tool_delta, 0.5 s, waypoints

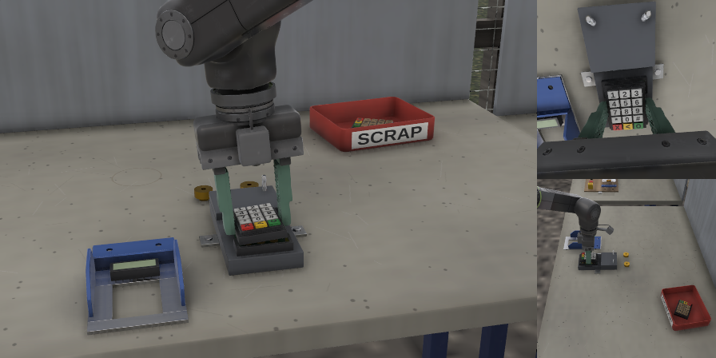R -18 346 730, 8 100 -4, 98 -7 20, 53. Base. Camera 390, -1 38 93, 100 1 0

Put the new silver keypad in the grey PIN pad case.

R499501509507505500490 B500500500
